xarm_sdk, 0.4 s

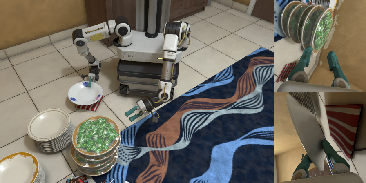R 209 -399 82, 98 1 -21, -21 0 -98, 5. L 606 -45 284, 46 -79 -40, 21 -35 91, 36. Camera 1278 75 1101, -72 -9 -69, -13 99 1
right.set_servo_cartesian([209.3, -398.9, 82.3, -102.3, 0.2, -89.7])
right.set_gripper_position(53)
left.set_servo_cartesian([606.3, -44.6, 283.8, 113.9, 0.1, 30.2])
left.set_gripper_position(423)

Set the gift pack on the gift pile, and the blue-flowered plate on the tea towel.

right.set_servo_cartesian([196.4, -387.7, 46.2, -104.2, 0.0, -89.9])
right.set_gripper_position(4)
